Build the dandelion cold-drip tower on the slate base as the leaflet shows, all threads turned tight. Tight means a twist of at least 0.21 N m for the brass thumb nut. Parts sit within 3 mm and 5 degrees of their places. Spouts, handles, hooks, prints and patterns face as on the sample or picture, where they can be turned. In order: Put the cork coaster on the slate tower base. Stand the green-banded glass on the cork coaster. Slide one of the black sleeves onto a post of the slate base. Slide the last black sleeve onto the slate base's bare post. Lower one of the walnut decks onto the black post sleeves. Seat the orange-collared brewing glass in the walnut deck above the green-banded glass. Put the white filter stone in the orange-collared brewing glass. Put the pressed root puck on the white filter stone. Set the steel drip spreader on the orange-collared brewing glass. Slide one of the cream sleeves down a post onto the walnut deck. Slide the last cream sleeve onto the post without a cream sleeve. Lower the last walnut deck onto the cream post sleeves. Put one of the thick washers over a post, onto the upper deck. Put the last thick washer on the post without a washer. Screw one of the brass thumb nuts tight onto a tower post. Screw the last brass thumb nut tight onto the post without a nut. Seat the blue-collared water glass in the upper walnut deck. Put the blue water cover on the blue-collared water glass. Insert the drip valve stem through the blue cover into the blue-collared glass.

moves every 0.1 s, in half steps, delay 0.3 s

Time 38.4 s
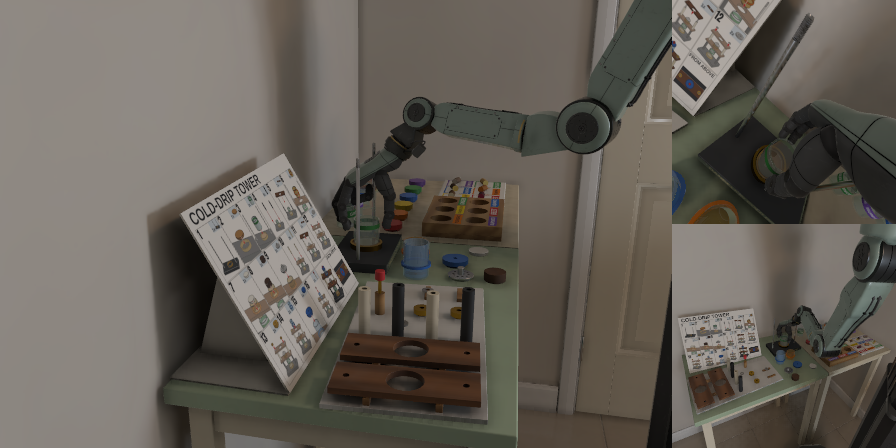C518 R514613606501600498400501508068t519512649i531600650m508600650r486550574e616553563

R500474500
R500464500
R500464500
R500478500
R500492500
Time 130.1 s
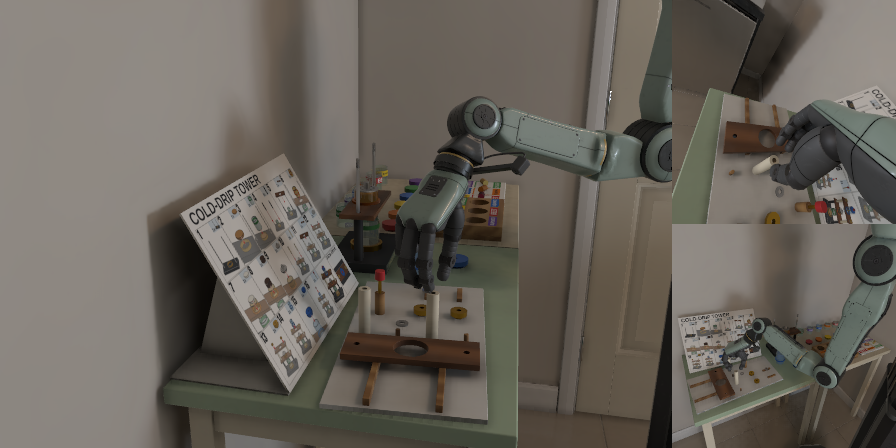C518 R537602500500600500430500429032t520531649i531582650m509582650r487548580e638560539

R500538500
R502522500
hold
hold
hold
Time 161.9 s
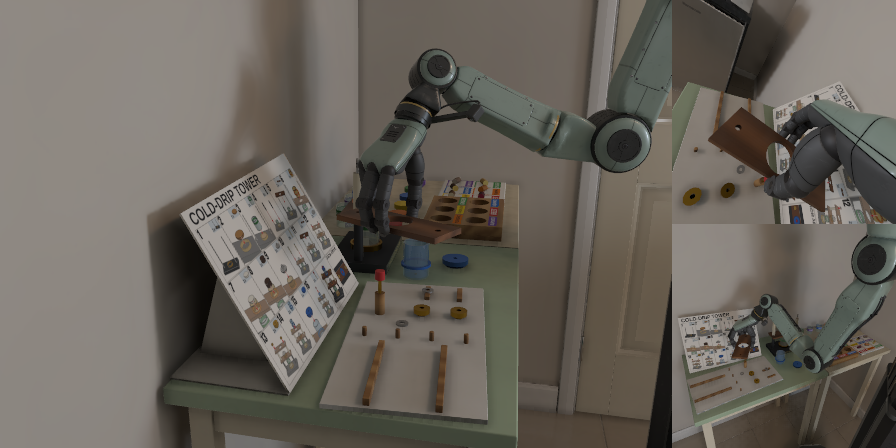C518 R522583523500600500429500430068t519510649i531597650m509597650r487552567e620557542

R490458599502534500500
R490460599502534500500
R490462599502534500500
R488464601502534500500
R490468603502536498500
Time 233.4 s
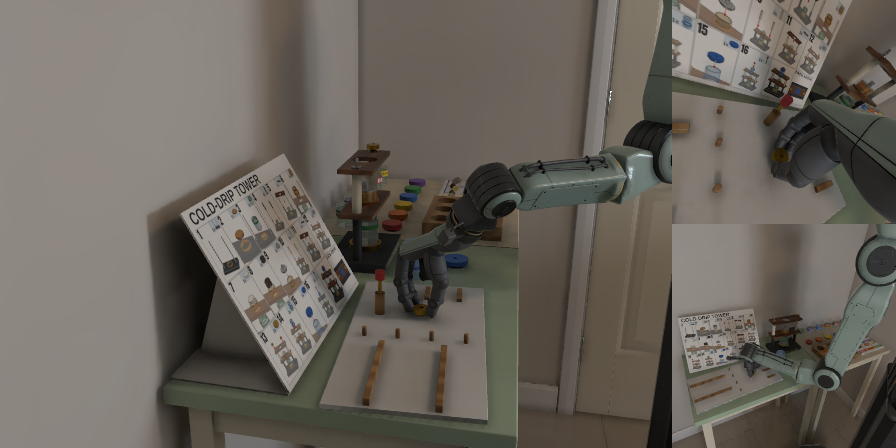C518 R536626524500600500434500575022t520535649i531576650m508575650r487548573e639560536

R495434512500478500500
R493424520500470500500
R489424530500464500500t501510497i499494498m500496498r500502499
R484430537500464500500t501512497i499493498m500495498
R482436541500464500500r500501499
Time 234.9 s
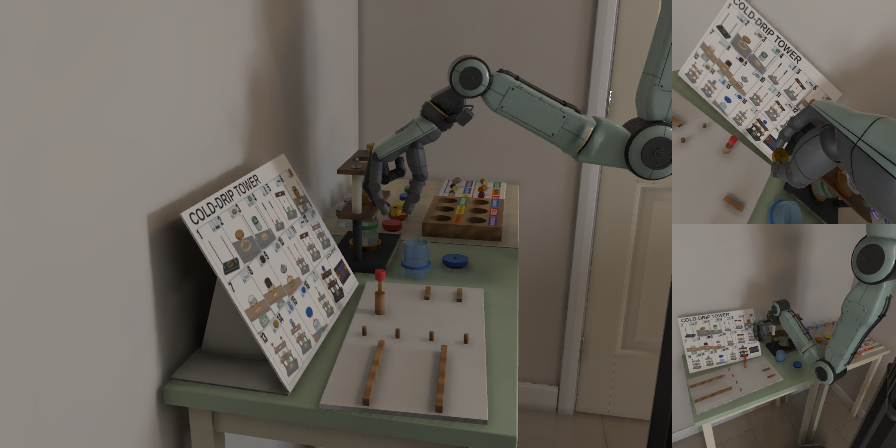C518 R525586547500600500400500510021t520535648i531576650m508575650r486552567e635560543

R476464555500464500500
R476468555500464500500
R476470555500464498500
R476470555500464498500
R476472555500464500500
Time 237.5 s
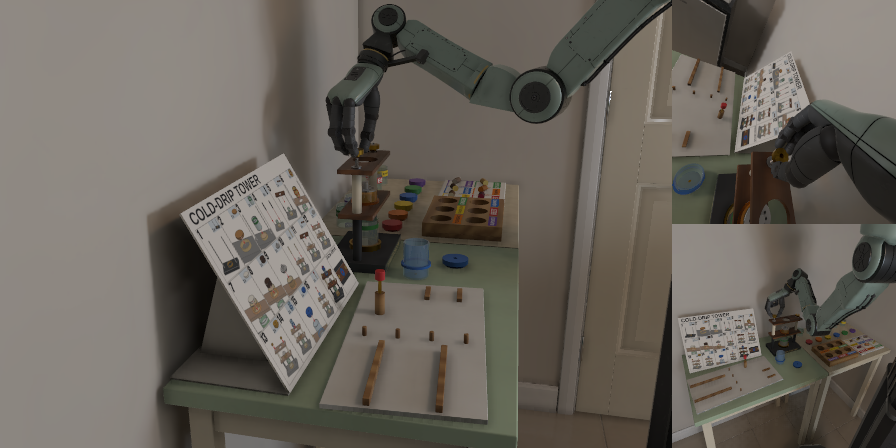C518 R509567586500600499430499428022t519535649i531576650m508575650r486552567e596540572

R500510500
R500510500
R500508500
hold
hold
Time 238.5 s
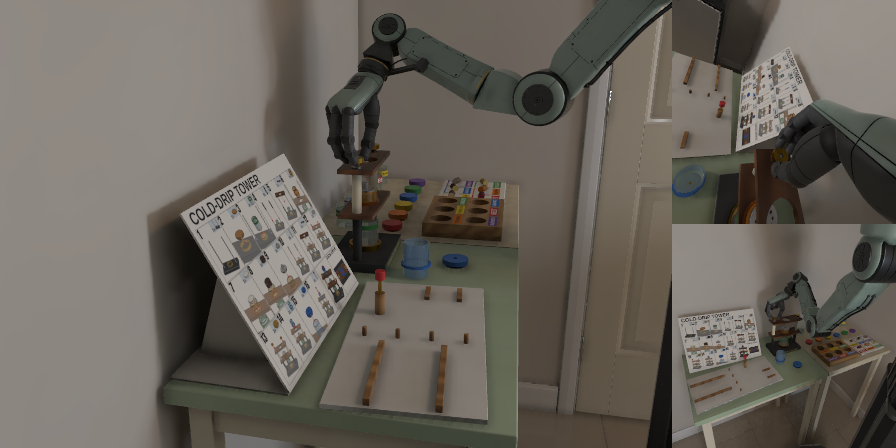C518 R509571586501600498423499437022t519535649i531575650m508575650r486552567e599542570

R500502500500576502500
R500500498502574500500i499494498
R500500498502574500500
R500502498500574500500m500495498
R500502498500574500500
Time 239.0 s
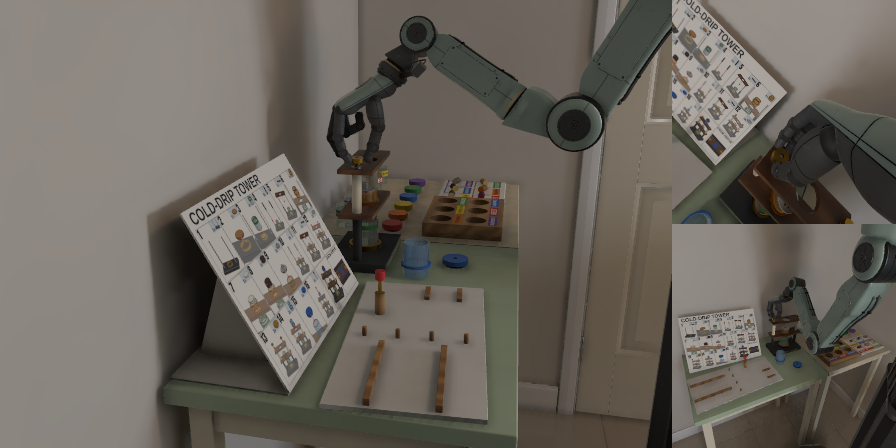C518 R509571586499600497400499506021t519535649i531575650m508575650r486552567e610551559

R500500500502574500500
R498500500502576498500
R498500498500578498500
R498500498502570500500
R498500500502540500500
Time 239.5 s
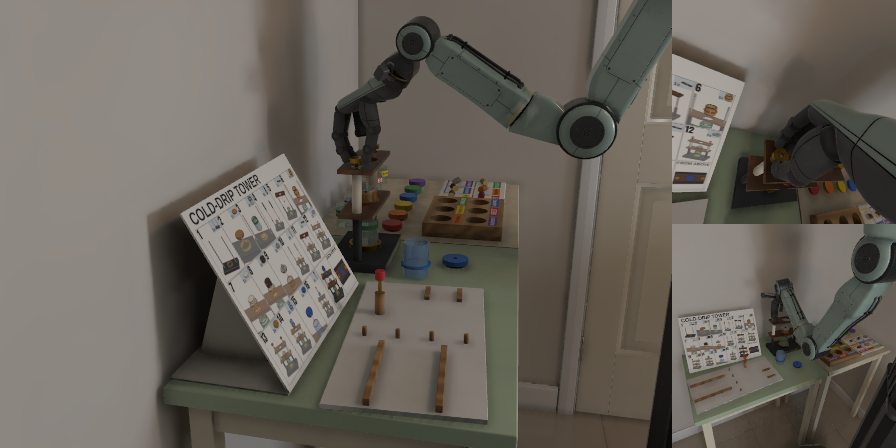C518 R509571586498600498428499570021t519535649i531575650m507575650r486552567e610552551

hold
R500500500
Rt503511497m500496498
R498500500500500498500t502507498i499496499m500498499
R498502500500500496500t500502500i500499500m500499500
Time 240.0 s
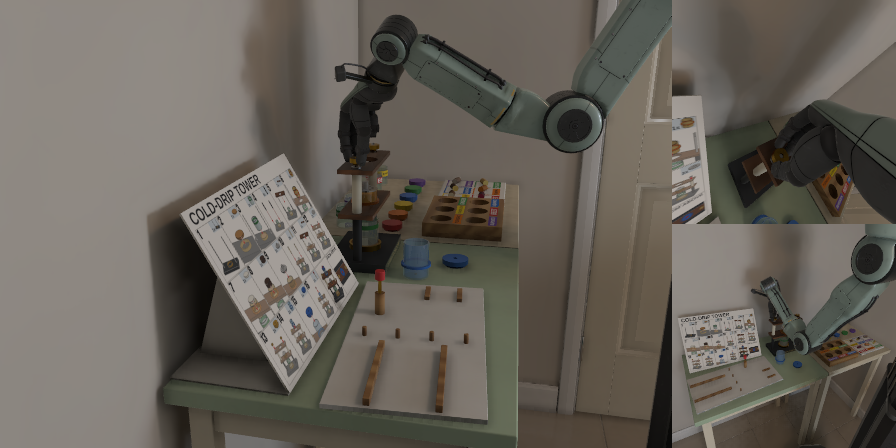C518 R509571586497600500468499595021t519535649i531575650m507575650r486552567e602549548

R500502500500500496500t500499500i500501500m500501500
R500502500
R498502504t500499500i500501500m500501500
R497502512i500501500m500501500
R491500516500498500500t500497500i500504500m500504500
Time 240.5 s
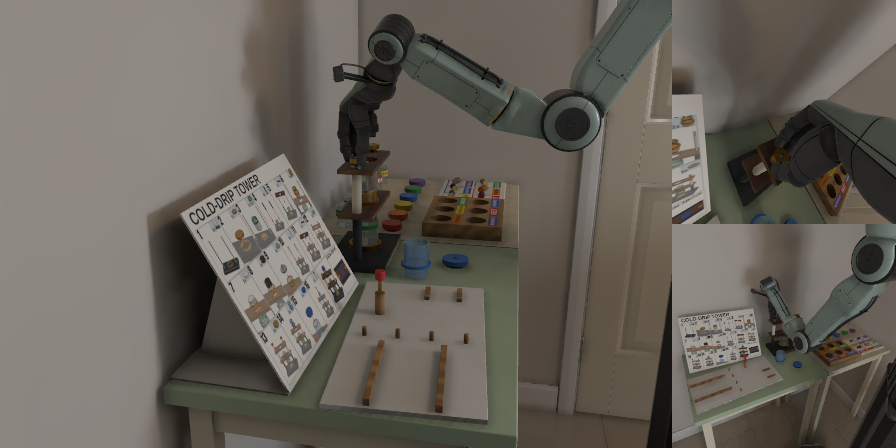C518 R509571586500600500468500595023t519534649i531576650m508576650r486552567e601548548

R479500513500492500500t501496499i500507500m500507500r500498504
R468500507500486500500t502498499i500507500m500507500r500499506
R466502511500482500500i500504500r500499506
R471500519500482502500t503505499r500499507
R479498527500484502500t502507499m501501500r500499506
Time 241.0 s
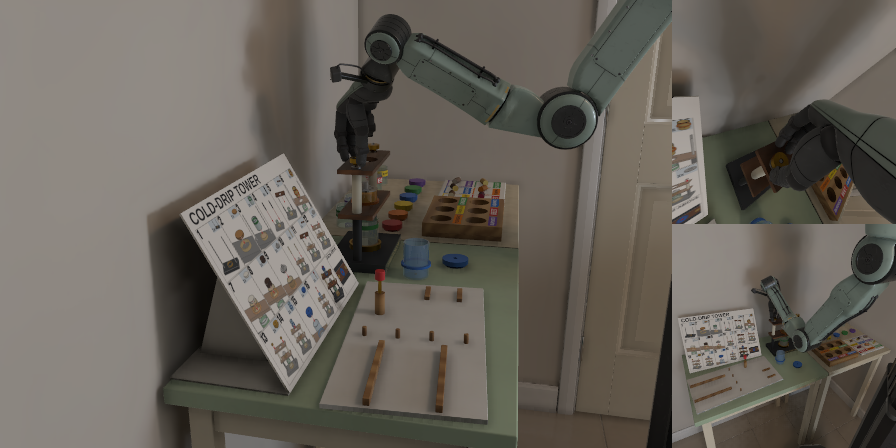C518 R507571588500600500465501594037t517524650i531580650m508580650r487551568e599547549

R491498532502484502500t500508498r500499505
R505500532502482500500t498508499
R517500527500482500500t496506499r500499501
R527500517500482500500t494503500
R532500503500482500500t494499500
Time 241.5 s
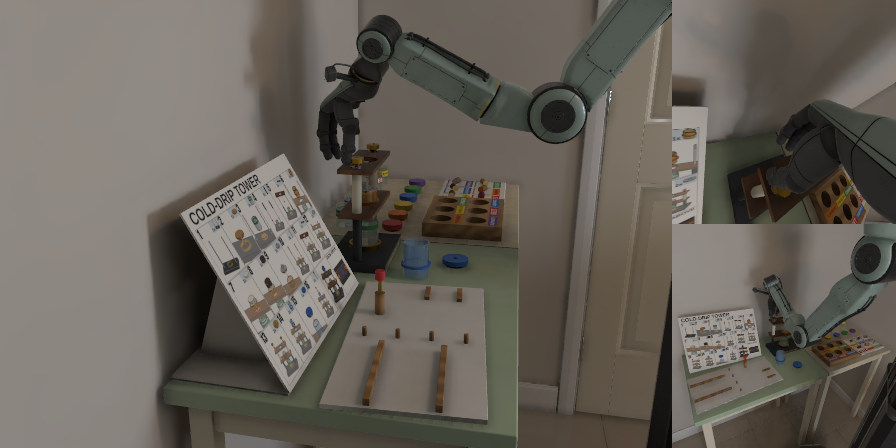C518 R500571593500600500451500587040t524525648i531584650m508585650r487549578e597546552

R530500489500482502500t496497501
R521502479500484500500t498495501
R513502471500484500500t500494501
R505502468500484500500t501494501
R497500466500484500500t503494501
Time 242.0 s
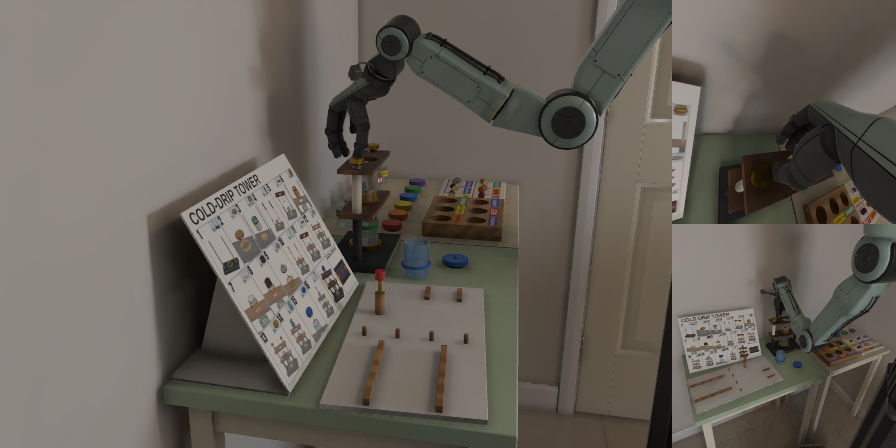C518 R506571596500600500437500578032t518533647i531584650m509585650r487548579e604549554

R487500467500484500500t505496501
R475500473498484500500t507498501
R467500481498484500500t507501501
R466500493500484500500
R468498505500484500500t502504500
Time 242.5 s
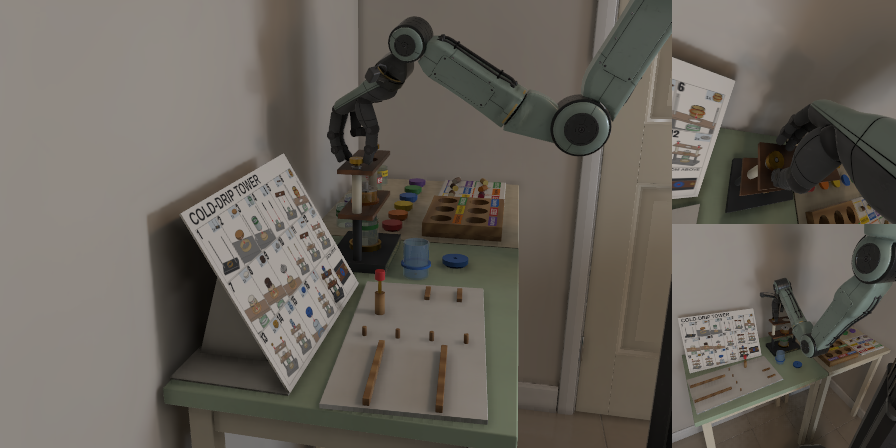C518 R507571588500600500426500567041t515525648i531584650m509585650r487548579e608551552

R473500515500482500500t500504499
R479498521500482502500
R491500528500484502500t497504499
R503500530500484500500t496502499
R517500527500484500500t494501500
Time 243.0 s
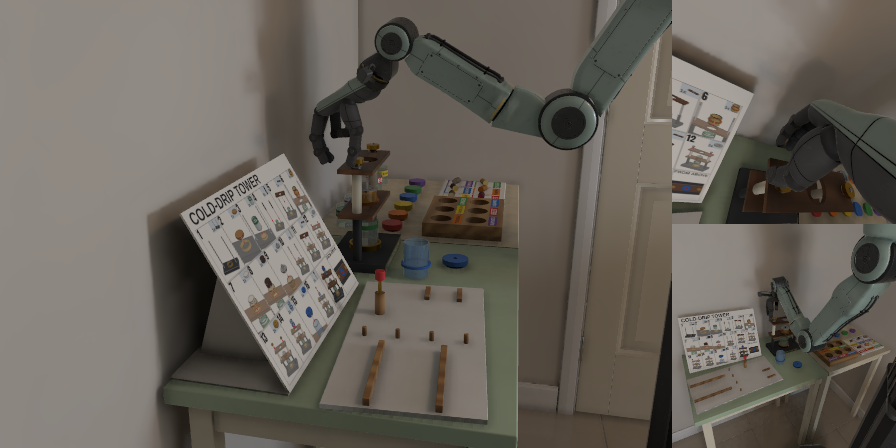C518 R498571587501600500416501554040t524525649i531584650m509585650r487548579e602548554

R527502519500484500500t493498500
R532502507500484500500t494495501
R534502495500482500500t496493501
R529504483500482500500t498491502
R523504473498484500500t500491501
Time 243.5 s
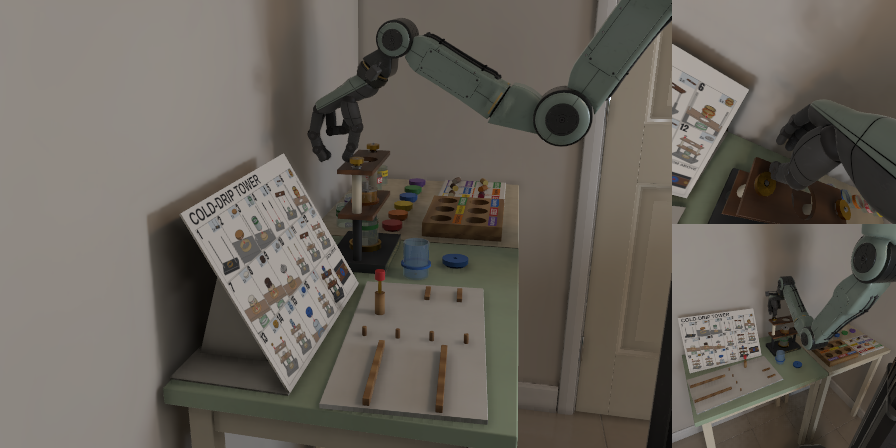C518 R499571593500600500409500541031t521534647i531584650m509585650r487548579e603548558

R515502467498484500500t502492501
R504500466500484500500t505495501
R493500466500484500500t506498501
R485502471500484498500t505501500
R475500479500484500500t504504500
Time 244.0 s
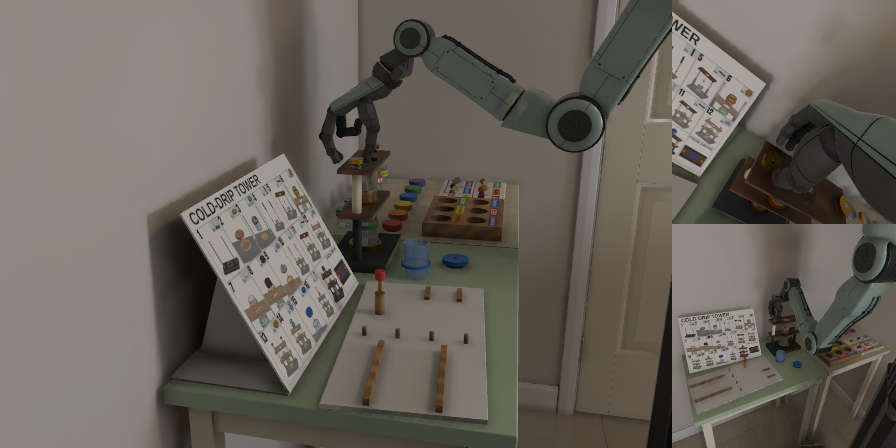C518 R506572589500600500403500525041t514525649i531584650m509585650r487548579e609551557

R472500489500484500500t502504499
R470500497498484500500t500506499
R470500507498484500500t499505499
R477498521500482502500t497505500
R487500529500482502500t496504500
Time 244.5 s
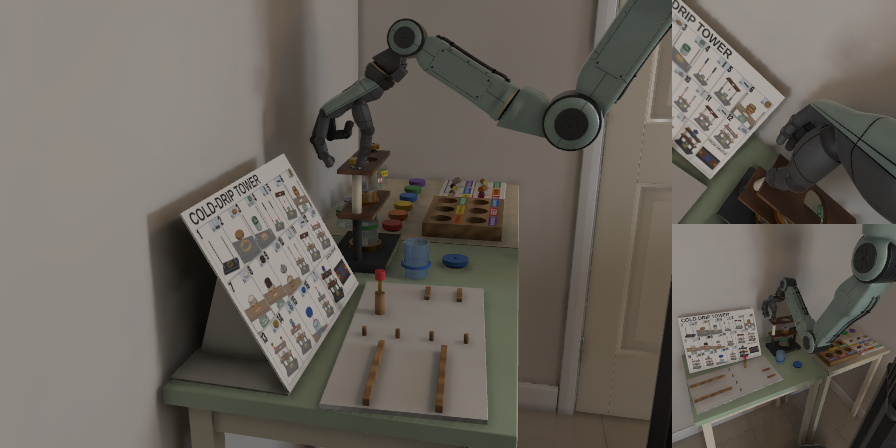C518 R501572582500600500400500510043t522523649i531584650m509585650r487548579e605550557

R503502532500484500500t495501500
R515502529500484500500t494499500
R525502521500484500500t494496500
R532502511500484500500t496494501
R536502498500484500500t498492501
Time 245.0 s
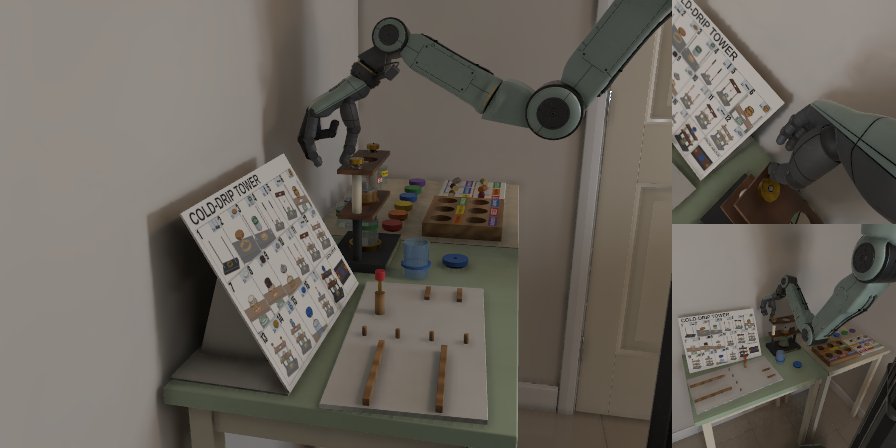C518 R496572586500600500400500494033t523533648i531584650m509585650r487548579e600546562

R534502489500484500500t501491501
R527502479500482498500t503492501
R521502471500482498500t505495501
R511500468498484500500t506498501
R498500466498484500500t505501500
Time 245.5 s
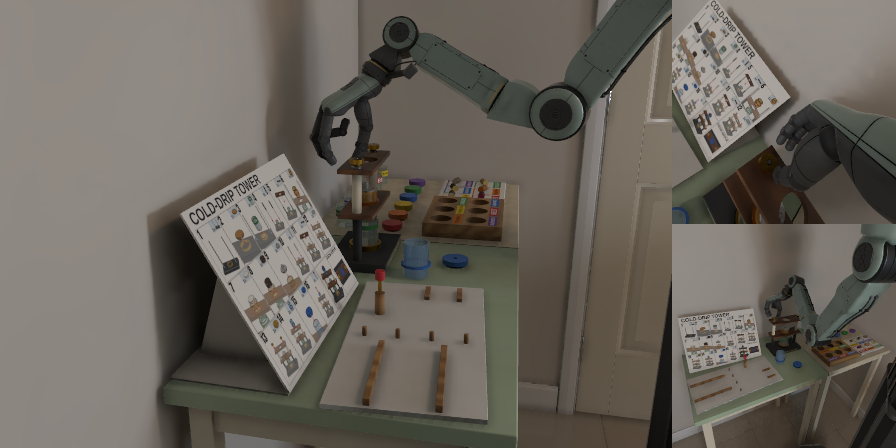C518 R503572589499600500402499478037t514529648i531584650m509585650r487548579e603547564

R489500468500484500500t504503500
R481500475500484498500t502505499
R473500483500484498500t500505499
R470500493500484500500t499506499
R472498507500484502500t498504500
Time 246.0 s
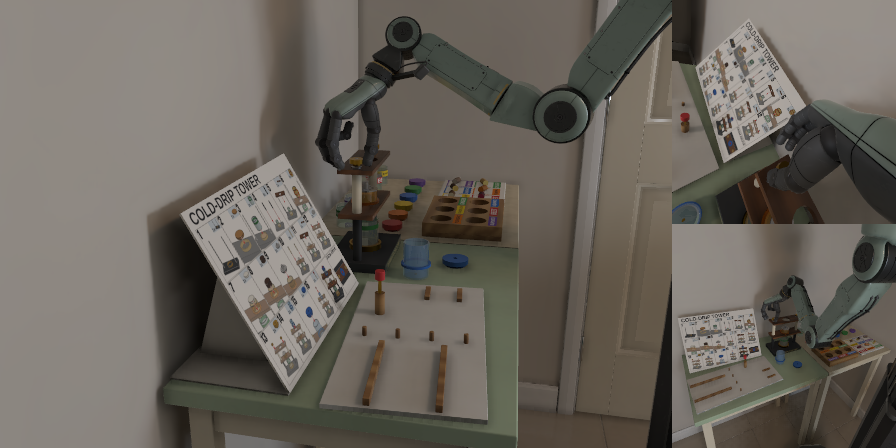C518 R505572580500600500407500463044t521522649i531584650m509585650r487548579e604548563

R477498519500484502500t496504500
R485500529500484500500t494502500
R497502532500484500500t494499500
R511502532500482500500t494496500
R523502525500482500500t496494500
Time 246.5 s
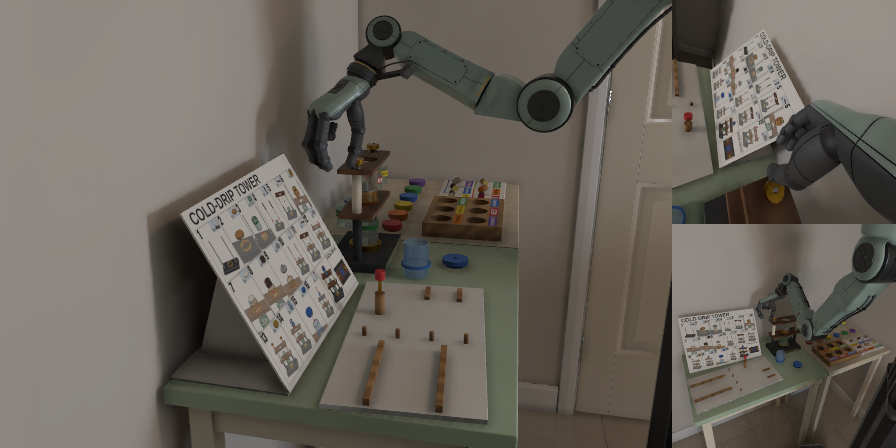C518 R498572579500600500414500449035t524530648i531584650m509585650r487548579e596542565

R531502517498484500500t498492501
R536502506498484500500t501492501
R536500496500484500500t503492502
R534500493500486498500t505495501
R528502499500492498500t506498501
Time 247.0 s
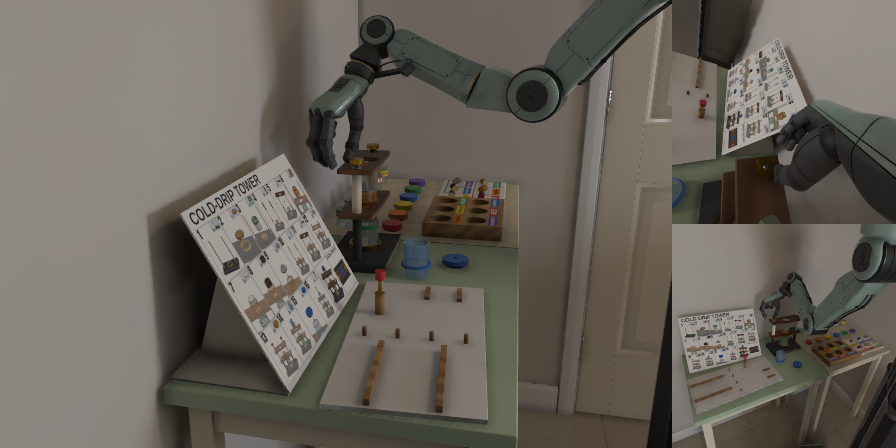C518 R501572585500600500424500435034t515532647i531584650m509585650r487548579e594539571

R518500509t504501500
Rt501503500
hold
Rt500503500
R500500500
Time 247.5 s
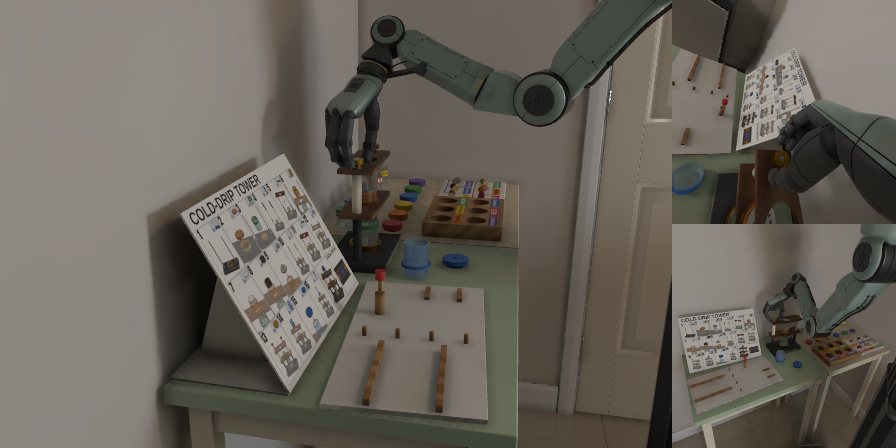C518 R509572585500600500431500428042t519524649i531584650m509585650r487548579e597541571

R498500498
R492500492
R489500484
R497500476
R505500470
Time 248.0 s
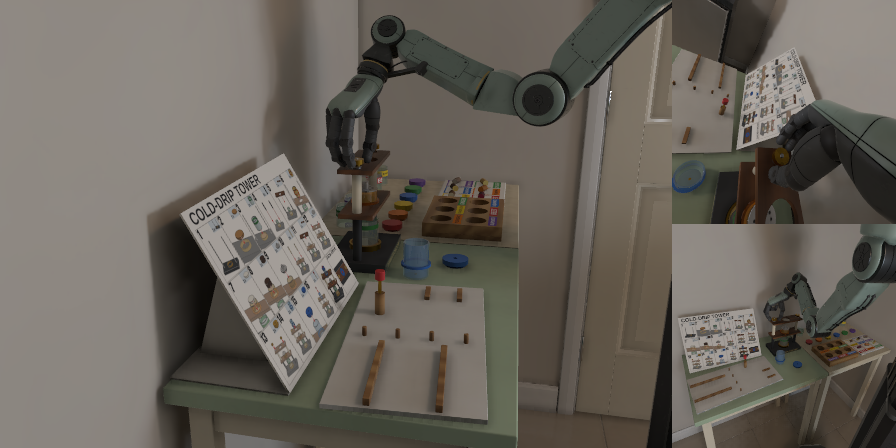C518 R508572586500600500430500428038t520527649i531584650m509585650r487548579e597541571

R501500466t501505499
R490500464
R477500471t500508498
R465500482t499509498
R462500500t497508499
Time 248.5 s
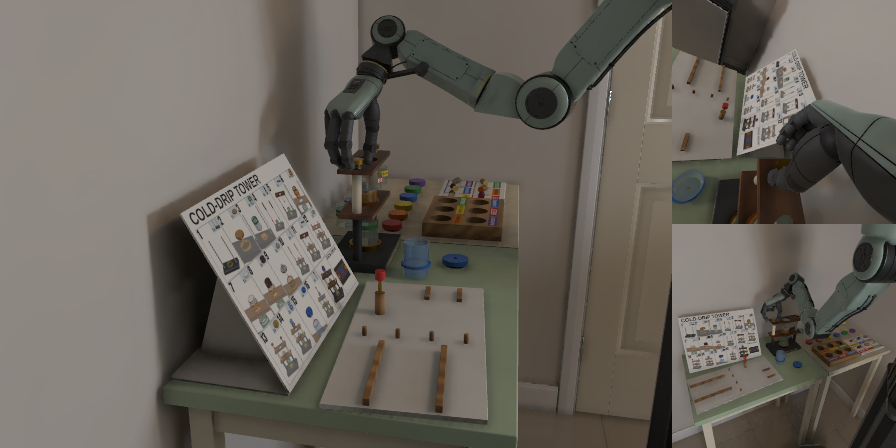C518 R508572580500600500430500428044t519522650i531584650m509585650r487548579e597542568

R465500516t495505499
R475500527
R489500532t497498500
R503498532t499496501
R515500529t500494502
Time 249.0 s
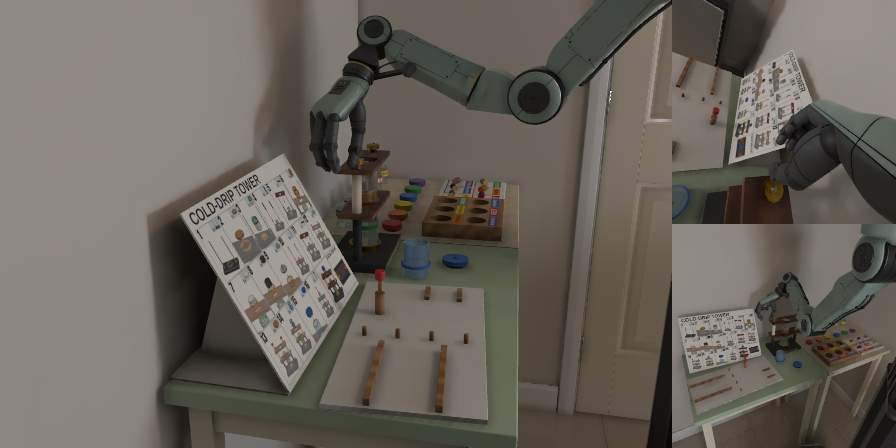C518 R500572577500600500430500428033t521533648i531584650m509585650r487548579e592539568

R525500521t501493502
R533502513t502491502
R534502501t504492501
R531500487
R523498475t505499500
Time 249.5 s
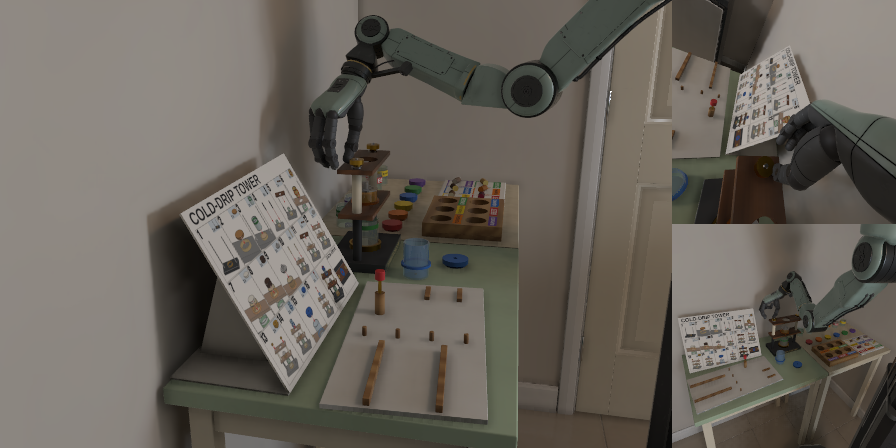C518 R501572585500600500430500428034t516532648i531584650m509585650r487548579e592537572

R515500467
R501500466t502503500
R489502470t501504500
R477500477t499505500
R469500483t498505499
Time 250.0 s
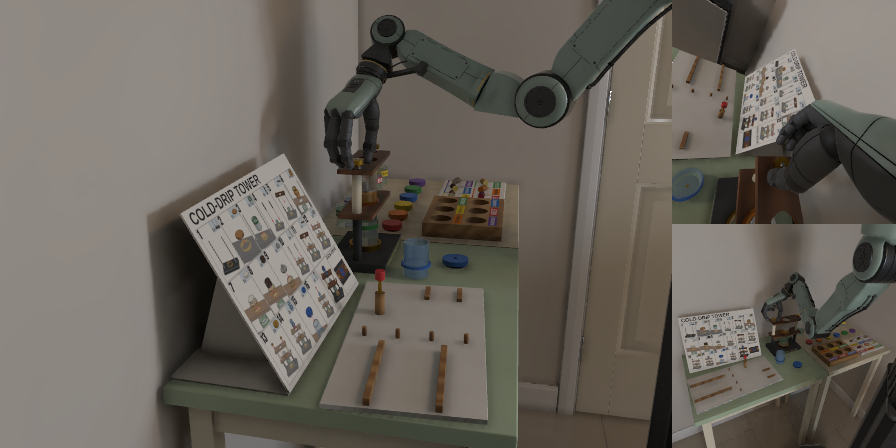C518 R508572581500600500430500428043t521522649i531584650m509585650r487548579e597542569

R464500498t496506499
R465500514t495505499
R473498529t493503499
R488500537t493500500
R504500538t494497500
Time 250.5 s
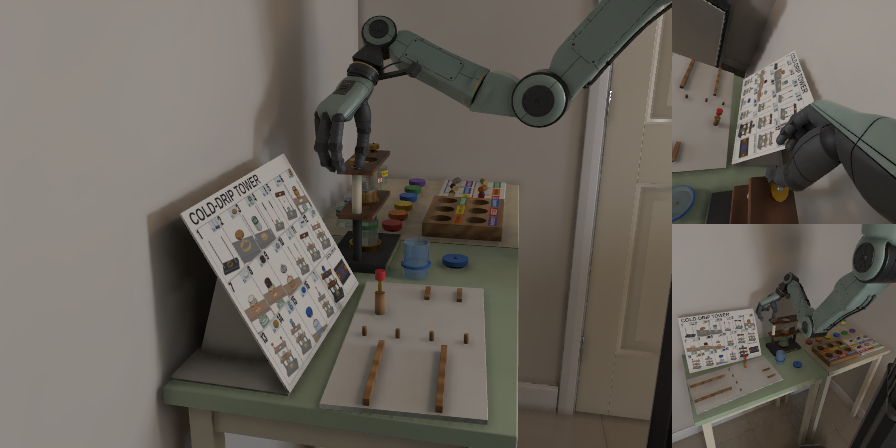C518 R502572575500600500430500428038t525528649i531584650m509585650r487548579e594540567

R515500531t497496501
R525500521t500494501
R531500513t502493501
R532500501t504495501
R530500489t505497501
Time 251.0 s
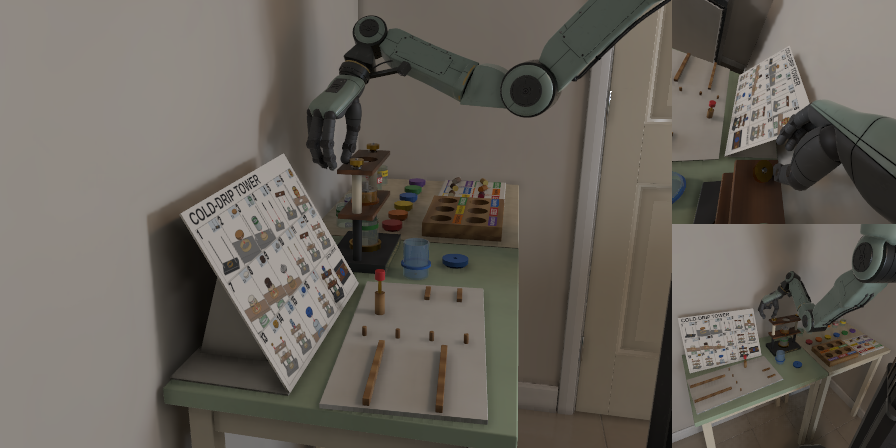C518 R500572583500600500430500428033t515533648i531584650m509585650r487548579e591537571

R523500477t505499500
R513500469t505501500
R499500466t504503499
R487500469t502505499
R477500475t500506499
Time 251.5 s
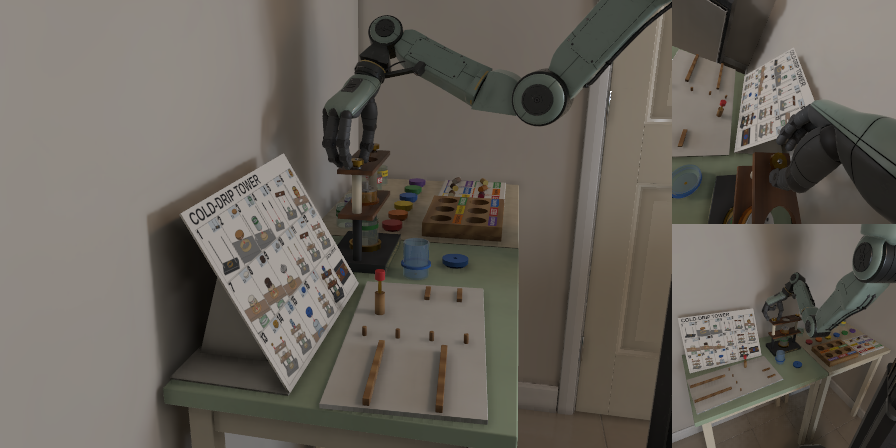C518 R508572583500600500430500428042t518523649i531584650m509585650r487548579e597541570

R469500483t498506499
R464500500t497507500
R465500514t495505500
R473498527t494502500
R483500535t494499500
